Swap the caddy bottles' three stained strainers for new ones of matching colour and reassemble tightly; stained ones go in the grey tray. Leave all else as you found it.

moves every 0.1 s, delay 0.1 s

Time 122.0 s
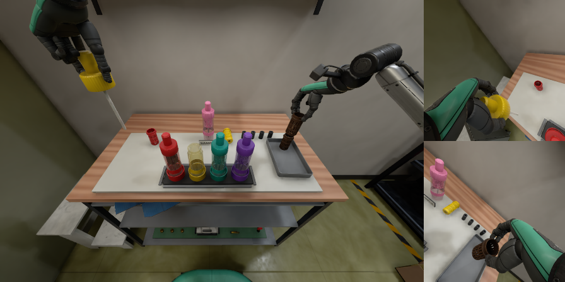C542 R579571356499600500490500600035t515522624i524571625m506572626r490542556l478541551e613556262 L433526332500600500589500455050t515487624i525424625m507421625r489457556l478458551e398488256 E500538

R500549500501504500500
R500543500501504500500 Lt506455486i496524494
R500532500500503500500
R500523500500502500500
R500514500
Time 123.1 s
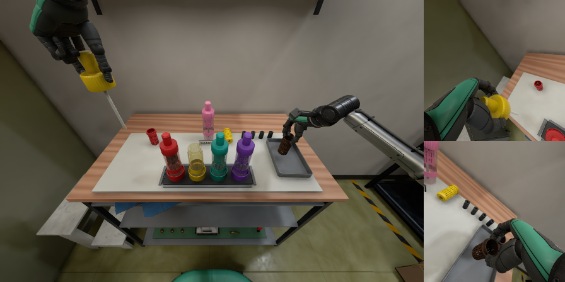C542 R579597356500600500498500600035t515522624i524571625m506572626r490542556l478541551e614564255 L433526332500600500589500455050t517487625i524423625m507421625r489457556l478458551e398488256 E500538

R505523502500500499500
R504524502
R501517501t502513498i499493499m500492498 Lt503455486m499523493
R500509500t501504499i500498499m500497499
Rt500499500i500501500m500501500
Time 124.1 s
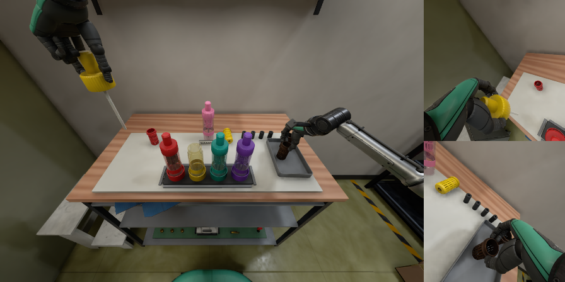C542 R580606356501600500498500600041t515519624i524574625m506575626r490542556l478541551e613567254 L433526332500600500589500455050t517487625i524423625m507421626r489457556l478458551e398488256 E500538

Rl500499503
Rr500499507l501499506
hold
R500498500501500500500t500498500i500502500m500502500r500499505l501499504
R497490501501498499500r500500502
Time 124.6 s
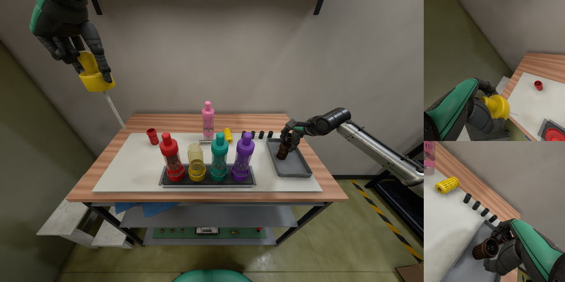C542 R580606356501600500498500600052t515513624i524581625m506581626r490540564l478539558e613567254 L433526332500600500589500455050t515487625i524424625m507421626r489457556l478458551e398488256 E500538

R492482503502495498500
R485483507504490496500r500500501
R479489510505486495500
R477493512506483494500 L500500500
R476493513507482494500
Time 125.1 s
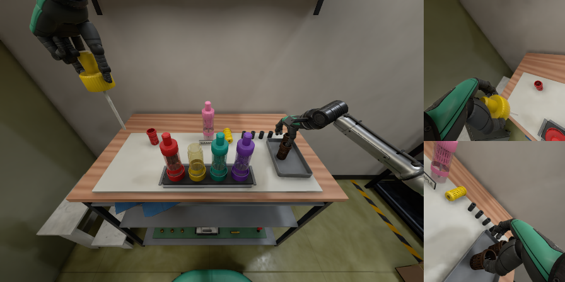C542 R574600360506600507482494598056t515512624i524582625m506582626r490540566l479539559e612566257 L433526332500600500589500455050t515487625i524424625m507421626r489457556l478458551e398488256 E500538

R477493512507483494500
R476493511506483494500
R477493512506483494500
R476493512507483495500
R477494512507483495500
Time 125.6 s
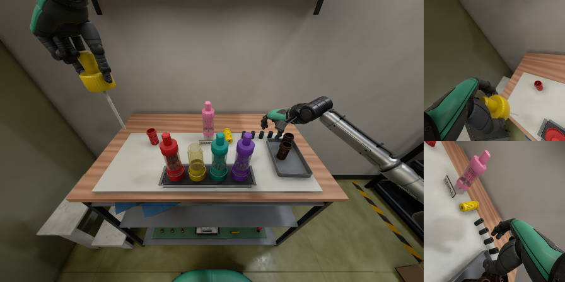C542 R562596367513597521451488586056t515512624i524582625m506582626r490540566l479539559e607568263 L433526332500600500589500455050t515487625i524424625m507421626r489457556l478458551e398488256 E500538

R477497511506483494500
R477499512507483494500
R477501512507483494500
R477503512507483494500
R476506512506482494500
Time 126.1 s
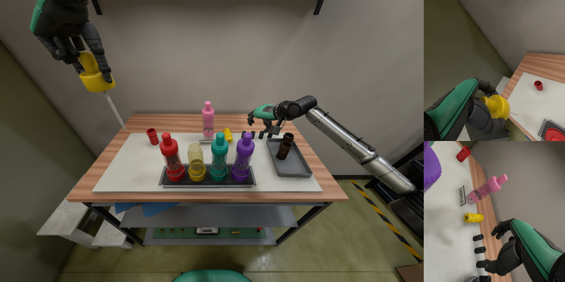C542 R549595374513592537425485565056t515512624i524582625m506582626r490540566l479539559e602568269 L433526332500600500589500455050t515487625i524424625m507421626r489457556l478458551e398488256 E500538

R477509512506482494500
R477511512507483495500
R478512512507483494500
R478513512507483494500
R478513513506483494500
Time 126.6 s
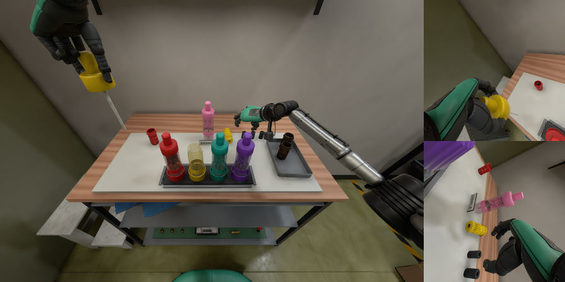C542 R537600381509586550408489536056t515512624i524582625m506582626r490540566l479539559e594570275 L433526332500600500589500455050t515487625i524424625m507421626r489457556l478458551e398488256 E500538

R477514512506483494500
R478513512507483494500
R479513512507484494500
R482510511506486495500
R485509508504488496500
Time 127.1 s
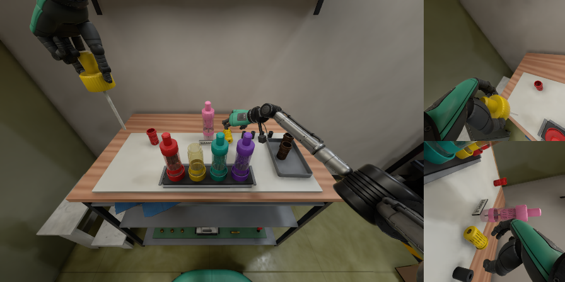C542 R524608388500579562400497504056t515512624i524582625m506582626r490540566l479539559e580570283 L433526332500600500589500455050t515487625i524424625m507421626r489457556l478458551e398488256 E500538

R490506505503492497500
R494503504502495498500
R497502502501497499500
R498501501501498499500
hold
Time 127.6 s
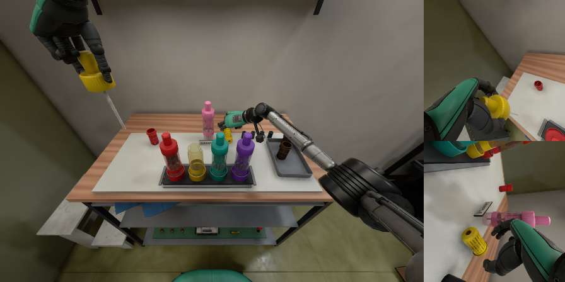C542 R521610390496577564400500494056t515512624i524582625m506582626r490540566l479539559e575569286 L433526332500600500589500455050t515487625i524424625m507421626r489457556l478458551e398488256 E500538

R500500500
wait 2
R500511501500499500500t500501500i500499500m500498500
R499521503500498501500
R499524503m500499500
R499520502
